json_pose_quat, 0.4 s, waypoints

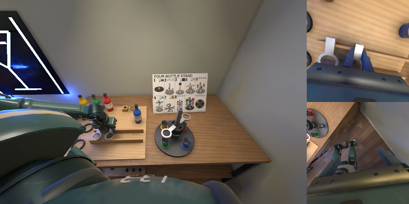R 310 -278 460, 0 0 -100, 0 -100 0, 110. L 295 452 61, 21 10 -97, 53 -85 3, 21. Base. Head 30 40. Camera 103 42 595, 66 38 -64, 50 -87 0
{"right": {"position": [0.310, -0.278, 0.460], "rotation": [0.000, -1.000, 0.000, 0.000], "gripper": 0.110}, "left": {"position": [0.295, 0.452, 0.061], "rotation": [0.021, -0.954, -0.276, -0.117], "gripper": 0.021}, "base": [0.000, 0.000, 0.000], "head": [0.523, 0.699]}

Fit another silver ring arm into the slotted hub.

{"left": {"position": [0.295, 0.451, 0.081], "rotation": [0.021, -0.953, -0.280, -0.117], "gripper": 0.015}, "head": [0.522, 0.699]}
